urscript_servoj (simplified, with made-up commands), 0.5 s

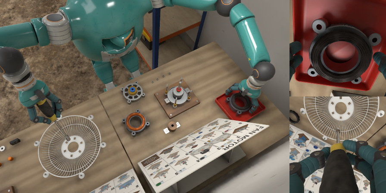R joints 124 112 -69 121 105 -90 -84, 439 -371 260, 35 0 -94, -52 83 -19, 15, tips 0 -17 145, 12 15 146, -12 16 146. L joints 120 64 -111 57 -62 73 23, 643 371 41, 0 0 -100, 98 20 0, 112, tips 0 65 145, 12 -63 147, -12 -64 147. Torso joints 386. Base. Camera 845 -201 930, -43 19 -88, 46 89 -3
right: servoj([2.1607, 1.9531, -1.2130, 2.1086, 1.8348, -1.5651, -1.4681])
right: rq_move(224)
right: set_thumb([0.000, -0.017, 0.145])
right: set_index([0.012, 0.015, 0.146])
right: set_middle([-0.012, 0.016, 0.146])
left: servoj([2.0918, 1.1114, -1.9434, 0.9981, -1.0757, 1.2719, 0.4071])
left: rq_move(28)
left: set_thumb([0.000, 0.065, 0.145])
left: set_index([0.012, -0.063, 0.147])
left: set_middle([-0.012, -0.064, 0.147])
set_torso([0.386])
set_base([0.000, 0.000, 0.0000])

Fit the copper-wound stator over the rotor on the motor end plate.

right: servoj([2.1616, 1.9542, -1.2121, 2.1089, 1.8356, -1.5659, -1.4684])
right: rq_move(254)
right: set_thumb([0.000, 0.004, 0.135])
right: set_index([0.012, -0.001, 0.138])
right: set_middle([-0.012, -0.002, 0.138])
left: servoj([2.2106, 1.1381, -1.9228, 1.0301, -1.0866, 1.3909, 0.4484])
left: rq_move(26)
left: set_thumb([0.000, 0.066, 0.145])
left: set_index([0.012, -0.064, 0.146])
left: set_middle([-0.012, -0.065, 0.146])
set_base([0.000, 0.000, -0.0006])
